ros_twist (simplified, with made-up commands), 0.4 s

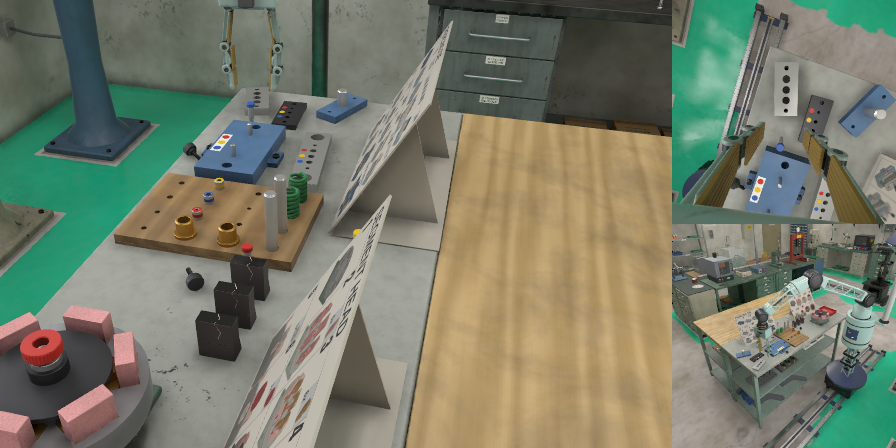R 977 -357 953, -1 0 -100, 20 -98 0, 76. Base. Camera -358 -855 1515, 81 18 -56, 23 -97 2

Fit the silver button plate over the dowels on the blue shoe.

twist: {linear: {x: 0.164, y: 0.046, z: -0.075}, angular: {x: 0.01, y: 0.01, z: 0.25}}
gripper: {position: 0.076}
cmd_vel: {linear: {x: 0.000, y: 0.000}, angular: {z: 0.000}}
